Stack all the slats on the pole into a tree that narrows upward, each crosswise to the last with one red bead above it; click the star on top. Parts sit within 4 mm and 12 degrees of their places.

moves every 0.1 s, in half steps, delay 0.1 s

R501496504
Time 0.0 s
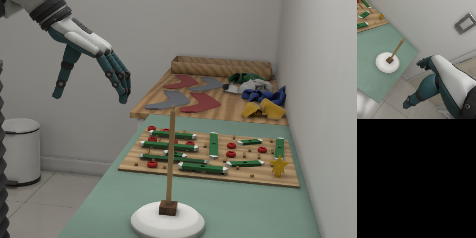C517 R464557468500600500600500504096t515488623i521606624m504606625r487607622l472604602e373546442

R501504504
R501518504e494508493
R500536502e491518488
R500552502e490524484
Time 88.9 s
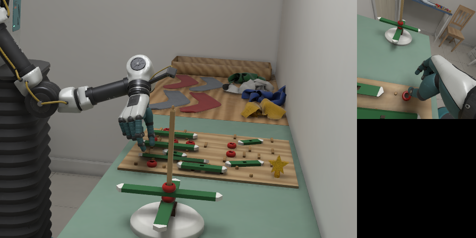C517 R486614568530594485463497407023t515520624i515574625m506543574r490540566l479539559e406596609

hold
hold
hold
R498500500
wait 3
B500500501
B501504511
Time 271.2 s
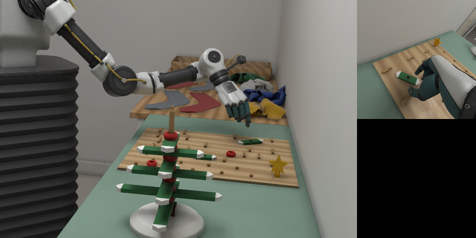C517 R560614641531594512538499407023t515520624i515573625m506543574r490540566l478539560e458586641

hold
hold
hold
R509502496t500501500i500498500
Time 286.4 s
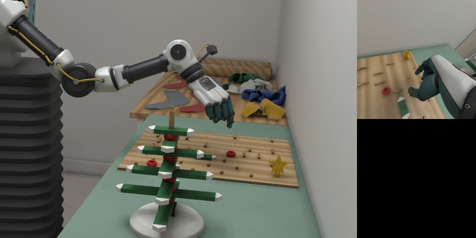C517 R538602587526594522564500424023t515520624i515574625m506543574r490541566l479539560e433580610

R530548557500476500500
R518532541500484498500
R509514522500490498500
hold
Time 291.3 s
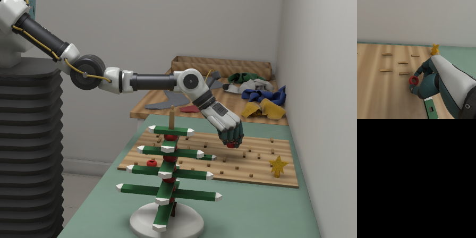C517 R547619602522594526577500437012t515527624i515565625m507544564r490542557l478541552e437575617

R468430440500516500500
R461432427500518500500
R457434420500522502500
R456434418500522502500
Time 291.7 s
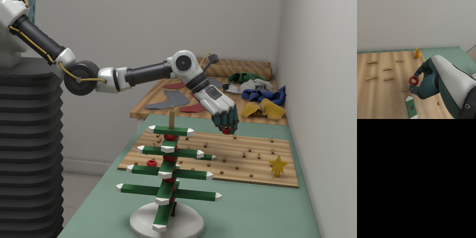C517 R540605589525594524569500428012t515527624i515565625m507545563r490542556l478542551e434579612

R457434420500522500500
R459434419498522500500
R459432419500522500500
R458434417500522500500
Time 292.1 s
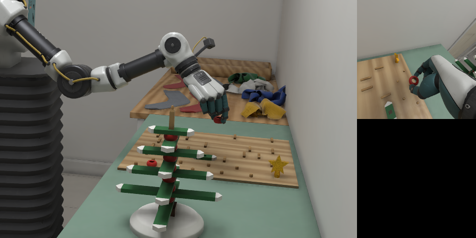C517 R532593571528594519557500418012t515527624i515565625m507545563r489542556l478542551e432579602

R456434418500522500500
R456432418499522502500
R456432418500522500500
R456432418500524500500
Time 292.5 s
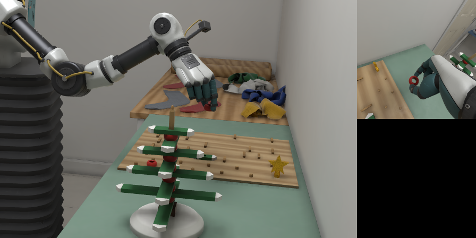C517 R524580554531594515543500410012t515527624i515565625m507545563r489542556l478542551e431576591

R456434418500524500500
R459434419498522500500
R456438418498522500500
R455444414500524500500
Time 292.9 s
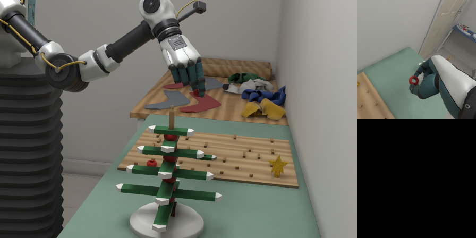C517 R515567536533594509528500404012t515527624i515565625m507545563r489542556l478542551e430570580

R453450410500526500500
R452456406500526500500
R450464407499526502500
R449472405498526500500
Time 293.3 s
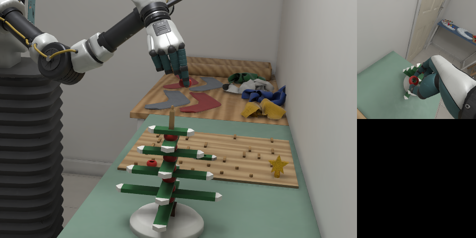C517 R506558517534594504511500401012t515527624i515565625m507545563r489542556l478542551e429562570

R452480406500526500500
R455486414500524500500
R461490431498520500500
R473494453498514500500
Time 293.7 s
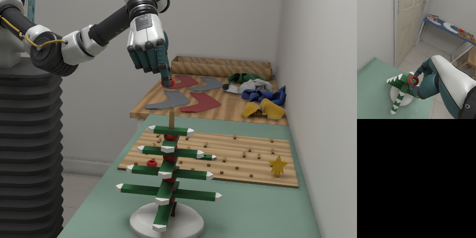C517 R497555498534594498493501400012t515527624i515565625m507545563r489542556l478542551e426554563

R484496475
hold
hold
hold
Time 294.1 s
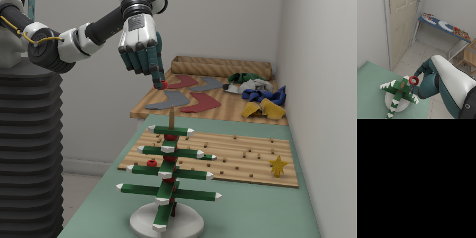C517 R494555492533594496489500401012t515527624i515565625m507545563r489542556l478542551e425552560

hold
R509500504500502498500
R521506503
R530518503
R528526504
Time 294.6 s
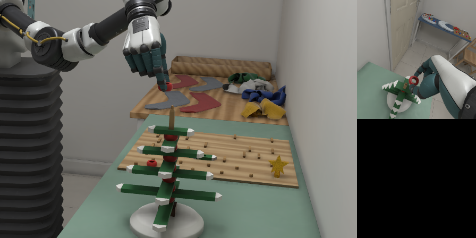C517 R497556493534594496488500401012t515527624i515565625m507545563r489542556l478542551e427551562

R515528503
R503526503
R497522503
R497520503
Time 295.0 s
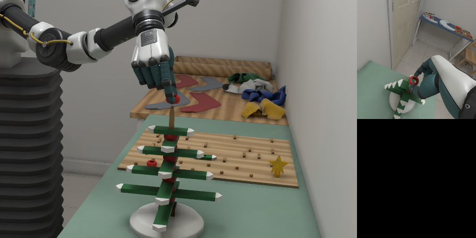C517 R501562493534594496488500401012t515527624i515565625m507545563r489542556l478542551e429552564

R497518503
R497520503
R497530503
R499542502
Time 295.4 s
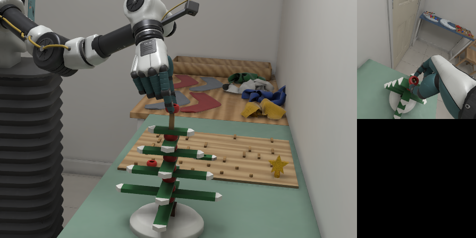C517 R501567493534594496488500401012t515527624i515565625m507545563r489542556l478542551e427555564

R499538502
R499526502
R497510503
hold
